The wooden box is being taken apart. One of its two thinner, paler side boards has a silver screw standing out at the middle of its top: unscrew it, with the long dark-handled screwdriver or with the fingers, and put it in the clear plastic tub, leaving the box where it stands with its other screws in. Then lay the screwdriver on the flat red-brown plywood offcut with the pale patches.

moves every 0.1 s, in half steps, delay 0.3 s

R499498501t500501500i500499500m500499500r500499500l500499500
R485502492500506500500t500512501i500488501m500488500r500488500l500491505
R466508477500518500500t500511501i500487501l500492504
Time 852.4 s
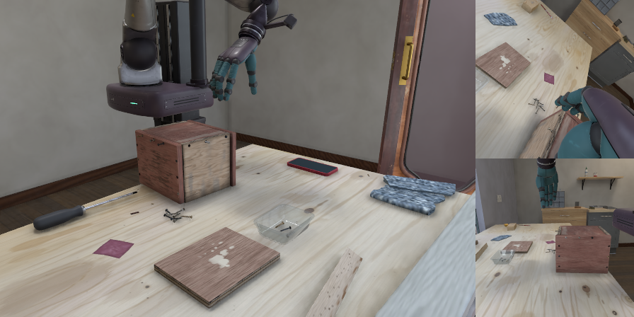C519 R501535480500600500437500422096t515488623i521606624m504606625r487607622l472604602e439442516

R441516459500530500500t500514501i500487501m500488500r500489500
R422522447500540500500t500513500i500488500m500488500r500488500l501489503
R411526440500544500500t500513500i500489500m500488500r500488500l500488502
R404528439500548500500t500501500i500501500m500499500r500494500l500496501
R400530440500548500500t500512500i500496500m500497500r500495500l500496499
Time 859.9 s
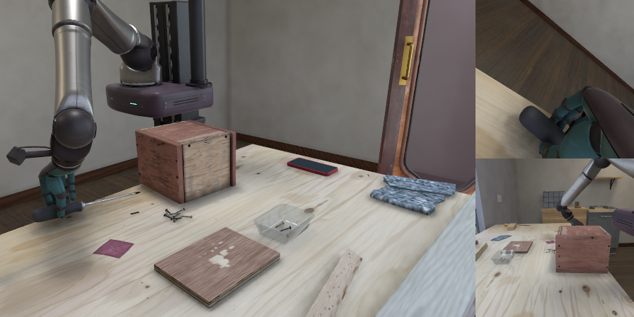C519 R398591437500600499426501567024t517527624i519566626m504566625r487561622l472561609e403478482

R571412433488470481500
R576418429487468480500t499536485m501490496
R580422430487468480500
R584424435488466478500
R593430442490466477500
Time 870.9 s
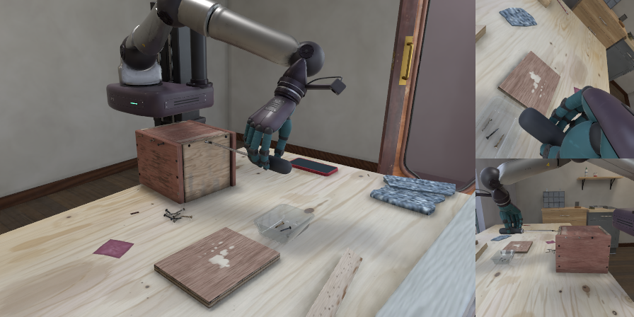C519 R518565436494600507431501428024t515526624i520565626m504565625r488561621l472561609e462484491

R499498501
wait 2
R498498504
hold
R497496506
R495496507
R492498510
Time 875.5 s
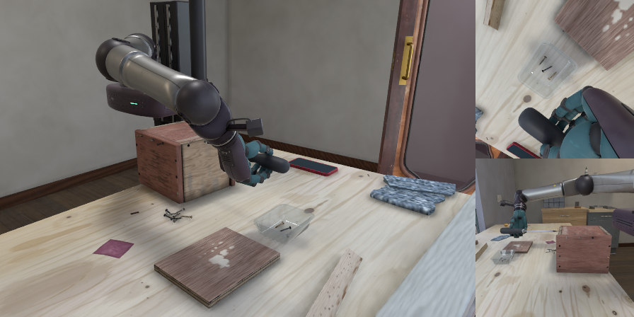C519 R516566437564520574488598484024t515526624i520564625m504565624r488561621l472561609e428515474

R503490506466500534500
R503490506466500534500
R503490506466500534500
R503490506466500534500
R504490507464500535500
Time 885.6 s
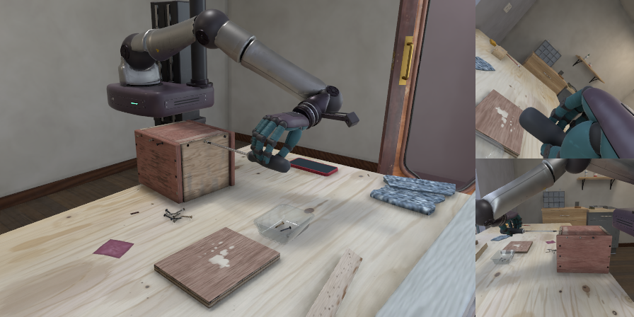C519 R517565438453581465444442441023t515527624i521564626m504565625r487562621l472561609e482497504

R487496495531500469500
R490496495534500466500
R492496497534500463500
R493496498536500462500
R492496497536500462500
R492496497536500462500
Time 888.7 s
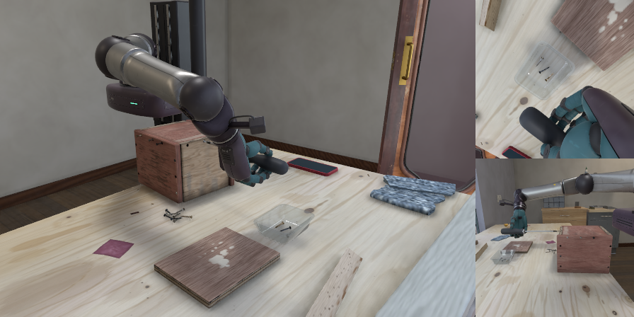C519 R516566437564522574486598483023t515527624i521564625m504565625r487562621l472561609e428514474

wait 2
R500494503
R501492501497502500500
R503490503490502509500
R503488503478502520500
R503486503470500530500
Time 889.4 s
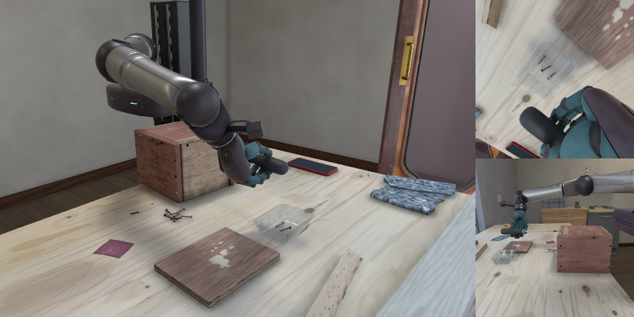C519 R516566437564519574488598484023t515527624i521564625m504565625r487562621l472561609e428515474

R503488503466500534500
R504490504466500534500
R503490506466502534500
R503490506466502534500
R504490507466502534500
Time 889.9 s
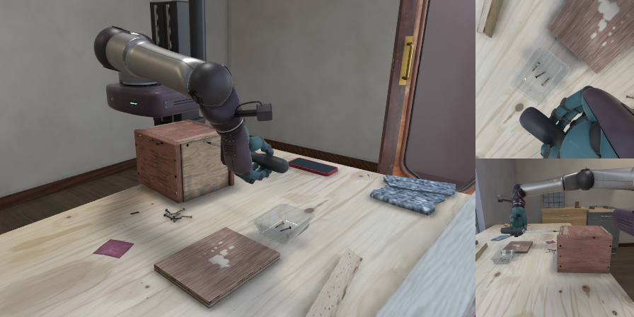C519 R516565437560539570475592470023t514527624i521564625m504565625r487562621l472561609e428507474

R504492507466500534500
R502492509467500535500
R502492509466500537500t503536485i499478491m501490496r502495499
R504492510464500535500
R504492510464500535500
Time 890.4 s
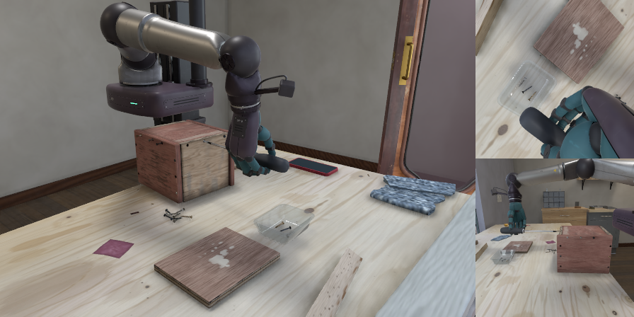C519 R516565437547568556453573450023t514527624i521564625m504565625r487562621l472561609e433494477

R504494510466500534500
R505494509466500534500
R505496509466502534500
R507496510466502534500
R505496509466500534500
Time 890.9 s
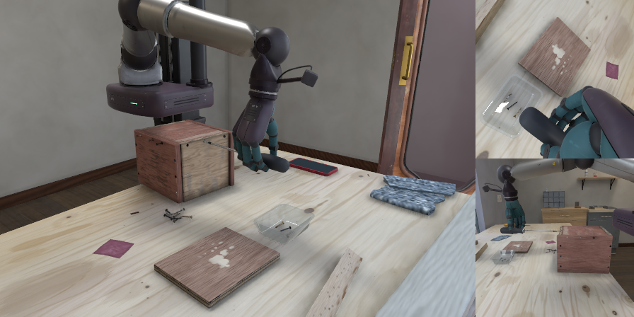C519 R516565437524591534437541434023t515527624i521564625m504565625r488562621l472561609e445484483

R505498509467500535500
R505498509466500537500
R505498509464502535500
R505500509466500534500
R505500509466500534500
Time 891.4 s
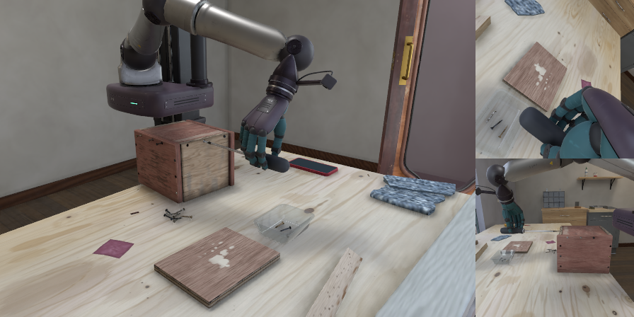C519 R516565438502599513431510428023t515527624i521564625m504565625r488562621l472561609e456483488

R505500509466500534500
R504502510466500534500
R502502509466500534500
R502504509466500534500
R502502509467500532500
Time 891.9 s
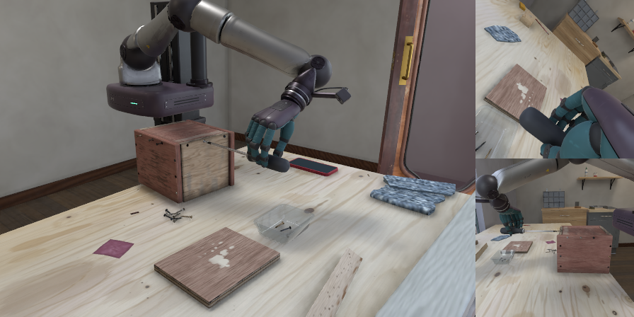C519 R517565438474595486434471431023t515527624i521564625m504565625r488562621l472561609e472489497

R501502507476500524500
hold
hold
hold
R494498500511500488500
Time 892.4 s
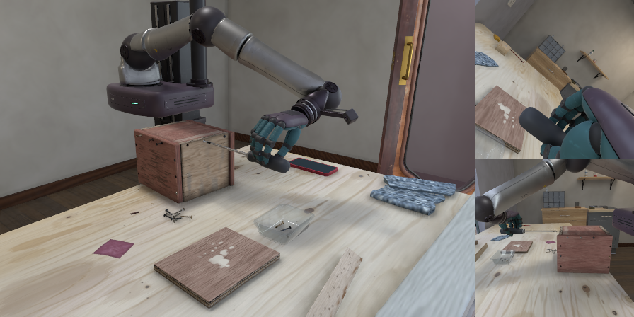C519 R517565438455583467443445439023t515527624i521564625m504565625r488562621l472561609e481496502

R493498498521500476500
R490494495530500467500
R490494495533500465500
R492494497534500463500
R492496497534500463500e442460469
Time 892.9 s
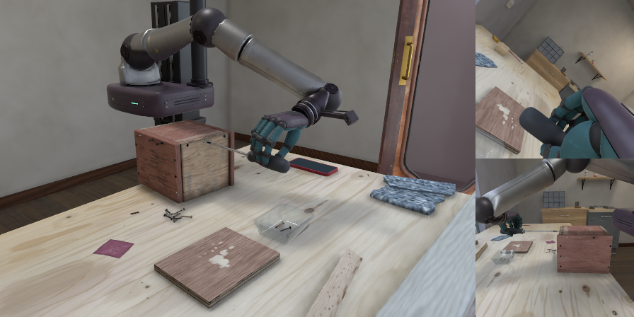C519 R517565438457585469441448438023t515527624i521564625m504565625r488562621l472561609e479495501

R492494497534500463500
R492496497534500463500
R493496498534500463500
R492496497534500463500
R492496497533500462500
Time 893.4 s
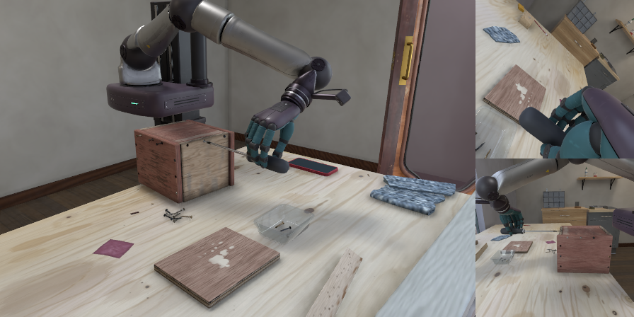C519 R516565438480598492432480429023t515527624i521564625m504565625r488562621l472561609e467486494

R492498497534500463500
R493500498534500463500
R493500498534500463500
R493500498534500463500
R493500498534500463500
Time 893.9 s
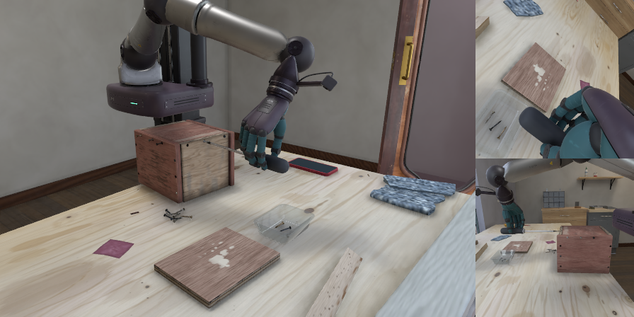C519 R516565438505599516432516429023t515527624i521564625m504565625r488562621l472561609e453482487

R493500498534500463500
R493502498534500463500
R493502498534502463500
R493502498534502463500
R494502500533500462500
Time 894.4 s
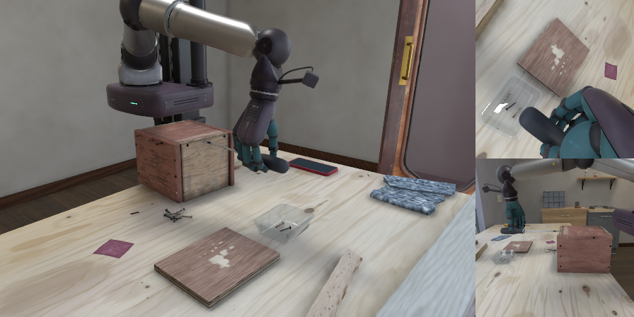C519 R516565437529587540440549437023t515527624i521564625m504565625r488562621l472561609e441486481

R494504500533500462500
R494504500534500463500
R494504500534500463500
R496504501534500463500
R494506503536500462500
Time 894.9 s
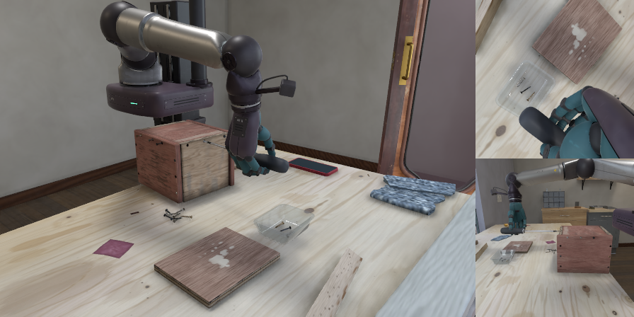C519 R516565437549565559456576452023t515527624i521564625m504565625r488562621l472561609e431496476

R494506503534502463500
R494506503533502465500
R496502504524500476500
R498500504513500485500
hold
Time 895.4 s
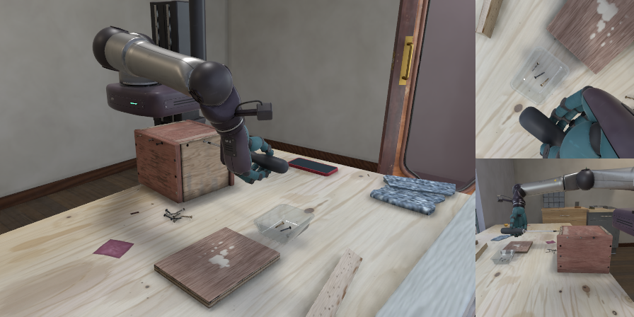C519 R515566437562534571479594474023t515527624i521564625m504565625r488562621l472561609e427510474

hold
hold
R501496504
R503496503497500503500
R506494503489500512500
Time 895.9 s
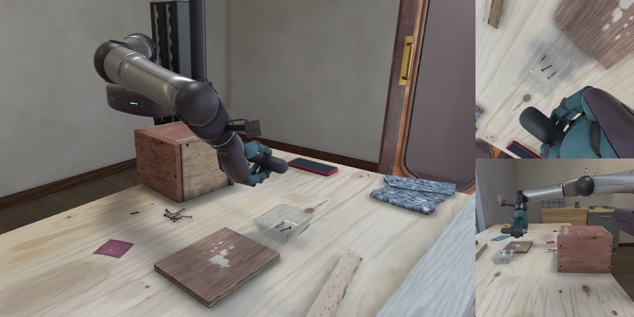C519 R515566437565519574489598484023t515527624i521564625m504565625r488562621l472561609e427516474

R504492502478500523500
R504490504472502531500
R501488504466502534500
R501490504466502534500e514430509
R501490504464500535500
R503490506467500535500
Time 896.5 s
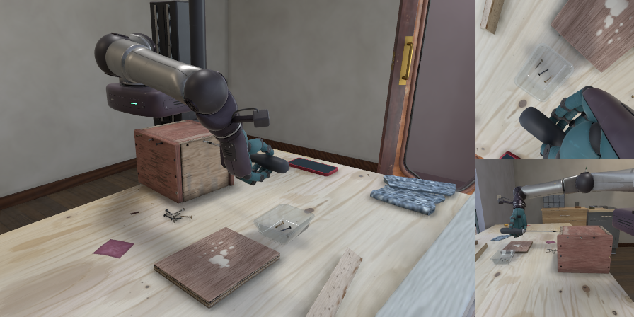C519 R516565437562533572479595475023t515527624i521564625m504565625r488562621l472561609e428510474

R504490507467500535500t503536485i499479492r500494498
R504492507467500535500
R504492507464500535500
R504492510464500535500
R504492510466500534500
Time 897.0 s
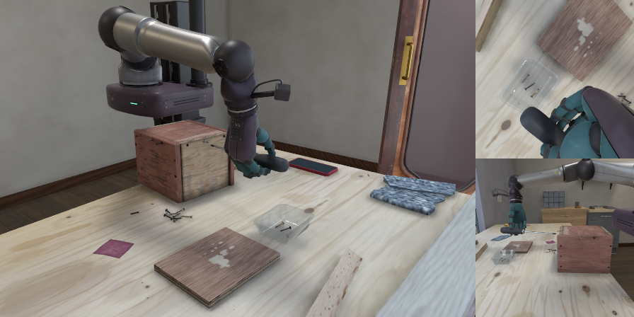C519 R516565437550563559457577454023t515527624i521564625m504565625r488562622l472561609e431496476

R504492510467500535500
R502494509467500535500
R505494509467500535500
R505496509467500535500
R505494509467500535500
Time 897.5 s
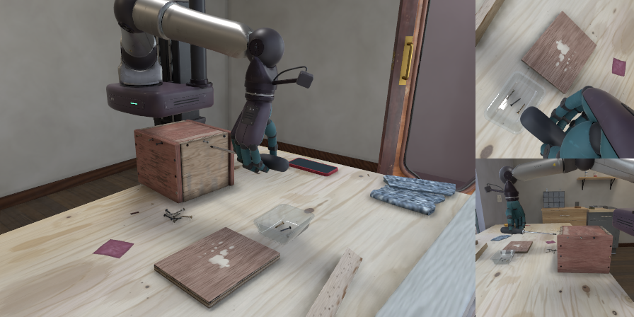C519 R516565437531586540441550437023t515527624i521564625m504565625r487562621l472561609e440486481

R505496509464500535500
R505496509464500535500
R505498509464500535500
R505498509467500535500
R505500509467500535500
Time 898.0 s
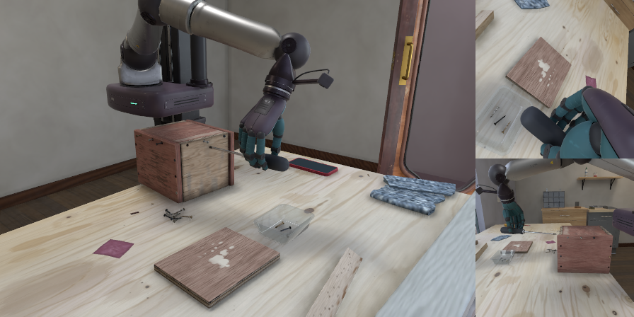C519 R516565438506598517432517429023t515527624i521564625m504565625r487562621l472561609e453483487

R505500509467502535500
R505500509466500534500
R505500509466500534500
R502502509466500534500
R502502509467500535500
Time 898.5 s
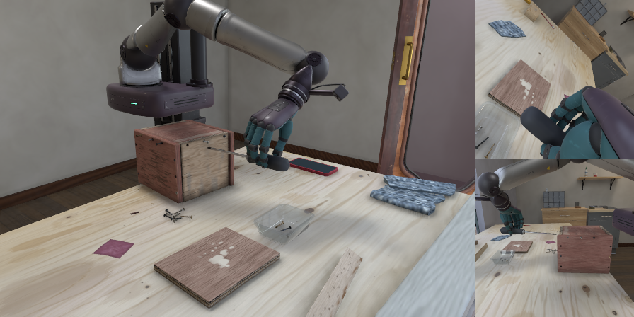C519 R517565438478597490432478430023t515527624i521564625m504565625r487561621l472561609e470487496

R502502509469500534500
R503502506476500524500
hold
hold
hold
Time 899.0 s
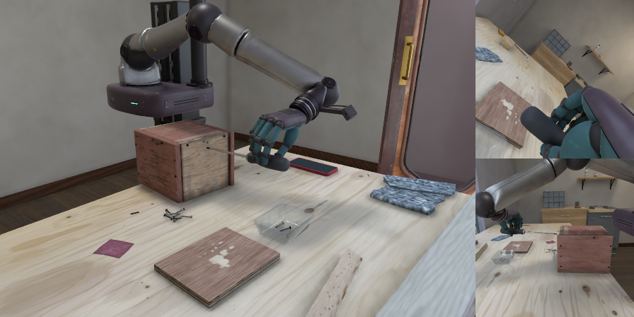C519 R517565439456584468442446439023t515527624i521564625m504565625r487561621l472561609e481496503

hold
R502498496501500501500
R506498492504502504500
R505498490508504506500
R502498496510504508500
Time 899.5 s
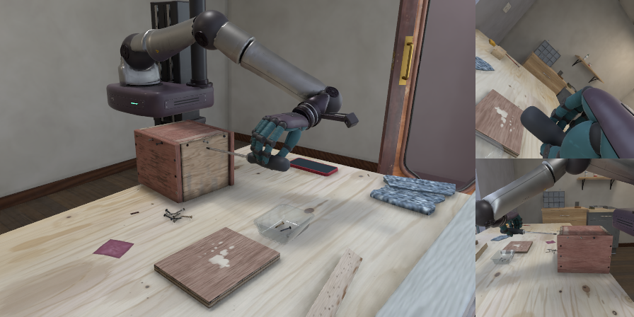C519 R517565438453581465444442441023t515527624i521564625m504565625r487561621l472561609e482498503

R497498500
hold
hold
hold
hold
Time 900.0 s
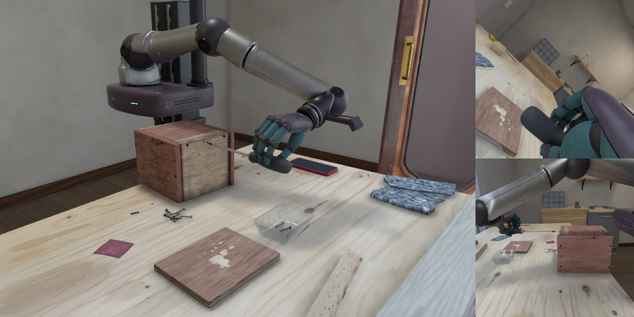C519 R518565437449581470445443439023t515527624i521564625m504565625r487561621l472561609e483502504

R498500504
hold
R495500507
R494498508
R491498508
R493496507
R493498507
hold
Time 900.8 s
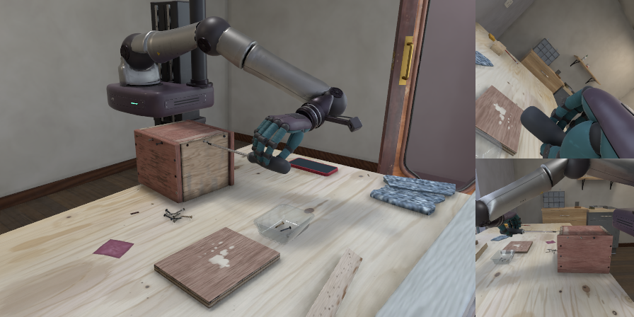C519 R517565438449581470445442439023t515527624i521564625m504565625r487561621l472561609e483501504

hold
R497498503
R497498503
hold
hold
R499498501
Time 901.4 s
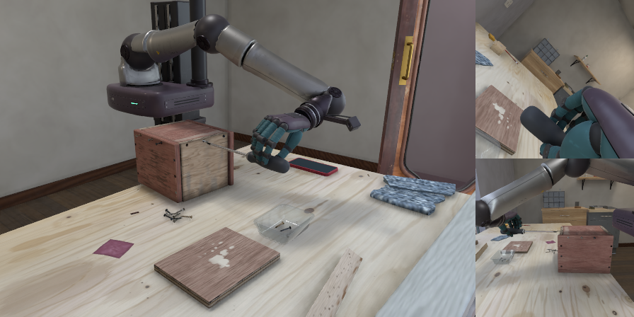C519 R517565438449581470445443439023t516527624i521564625m504565625r487561621l472561609e483500503

R501498499
R501496499
R500494500
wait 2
R497496503
R497498506
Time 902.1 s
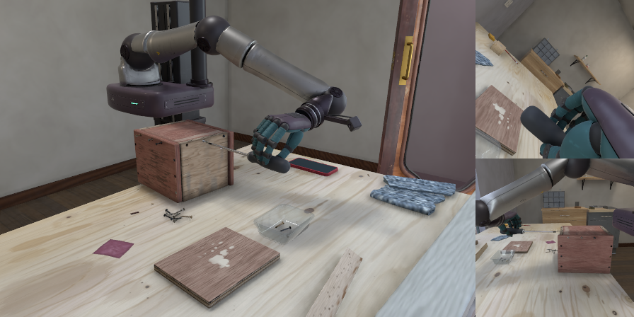C519 R517565438449581470445442439023t516527624i521564625m504565625r487561621l472561609e483501504

R495498507
R493498507
hold
hold
hold
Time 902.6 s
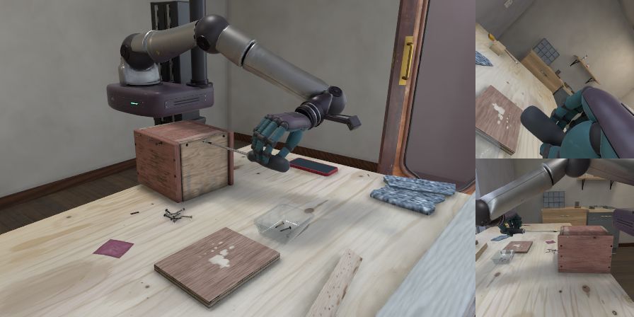C519 R517565439449581470445442439023t516527624i521564625m504565625r487561621l472561609e483500504

Rt500536485r501494498
R496500504
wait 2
R499500501
R501498499
R500498497
hold
R497498497
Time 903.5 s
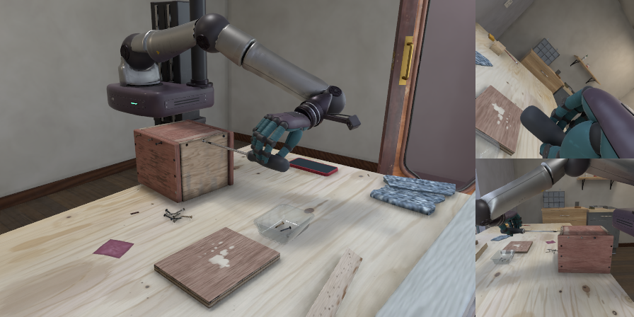C519 R517565439449581470445443439023t516527624i521564625m504565625r488561621l472561609e482499503

R497498500
hold
hold
hold
hold
R496496504
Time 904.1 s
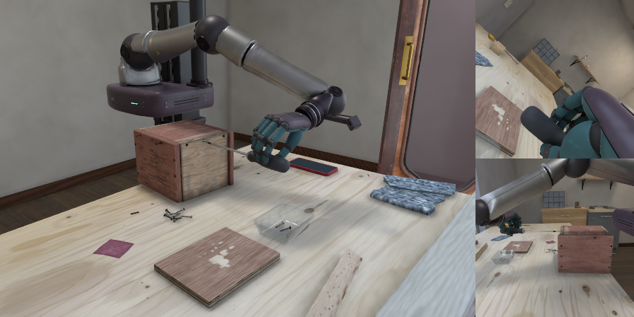C519 R517565438449581470445442439023t515527624i521564625m504565625r488561621l472561609e483500504

hold
R494496505
R494498505
R493498507
hold
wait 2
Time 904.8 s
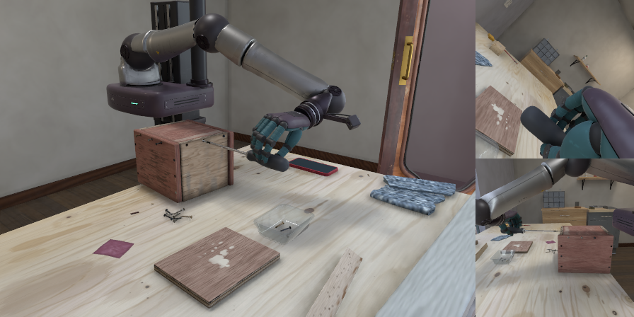C519 R516564438449581470445442439023t515527624i521564625m504565625r488561621l472561609e482499503

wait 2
R496502504501502501500
R496502504504502502500
R494502503513500491500
R493498501522500480500
R490494498530500470500e459452473
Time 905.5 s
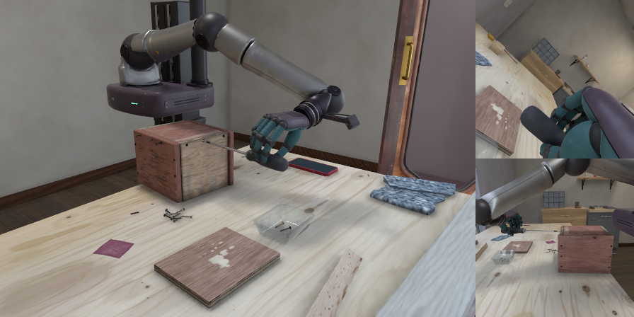C519 R516565439449581470445443439023t515527624i521564625m504565625r488561621l472561609e482499503

R490494498534500466500
R492494497534500463500
R492496497534500463500
R492496497536500465500
R492496497536500465500
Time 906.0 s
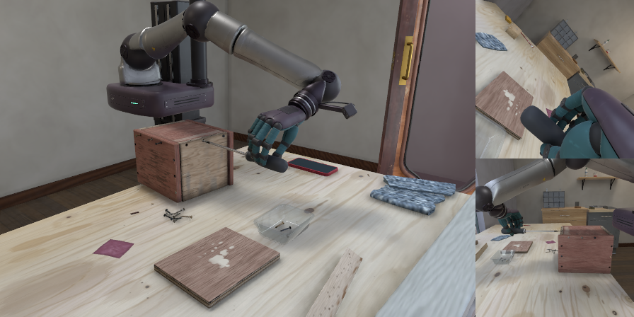C519 R516565439463592485437464431023t515527624i521564625m504565625r488561621l472561609e476492499

R492496497536500465500
R492496497534502463500
R492496497534500463500
R492498497534500463500t500536485i500480493
R492498497534500463500
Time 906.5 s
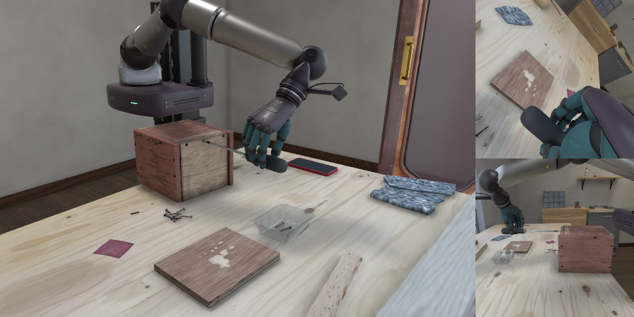C519 R516565438490599512432502427023t515527624i521564625m504565625r488561621l472561609e461485490

R492498497533500465500
R492500497533500465500
R492500497534500463500
R492502497536500465500
R492502497536500465500
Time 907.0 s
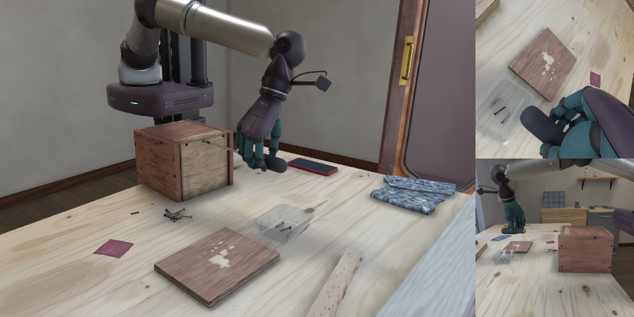C519 R515565438513593533436533431023t516527624i523564625m504565625r488561621l472561609e450485485

R493502498534498463500
R493502498534500463500
R493502498534500463500
R493504498534500463500
R494506500533500465500
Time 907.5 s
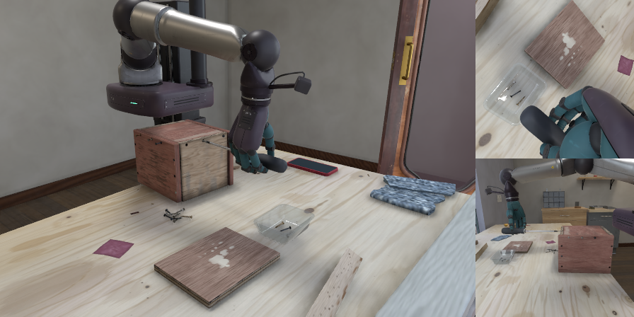C519 R515565438535576555449564443023t516527624i523564625m504565625r488561621l472561609e439491479

R496506501533498465500
R496506501533498465500
R496506501534500463500
R493506501534500463500
R494506503531500466500
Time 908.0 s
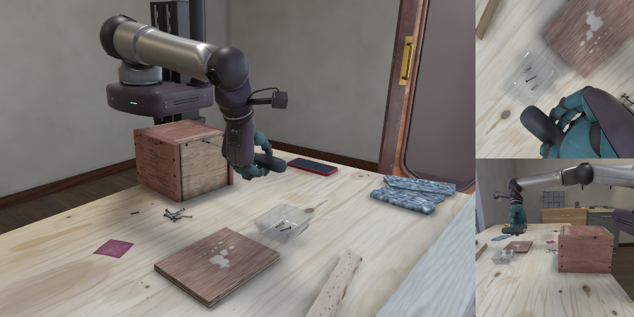C519 R515565438552546572471589465023t516527624i523564625m504565625r488561621l472561609e431505475

R497504503521500476500
R498500504
hold
hold
hold
